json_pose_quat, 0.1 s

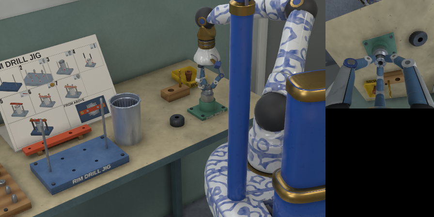R 485 68 109, -1 -2 -100, 39 92 -2, 24, tips 0 -19 146, 17 11 146, -18 11 147. Base. Camera -1132 553 982, 85 -17 -50, -22 -98 -5
{"arm": {"position": [0.485, 0.068, 0.109], "rotation": [0.001, -0.199, -0.980, 0.010], "gripper": 0.024, "thumb": [0.000, -0.019, 0.146], "index": [0.017, 0.011, 0.146], "middle": [-0.018, 0.011, 0.147]}, "base": [0.000, 0.000, 0.000]}

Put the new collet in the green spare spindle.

{"arm": {"position": [0.486, 0.068, 0.119], "rotation": [0.002, -0.198, -0.980, 0.011], "gripper": 0.027, "thumb": [0.000, -0.021, 0.146], "index": [0.019, 0.012, 0.146], "middle": [-0.020, 0.012, 0.147]}}
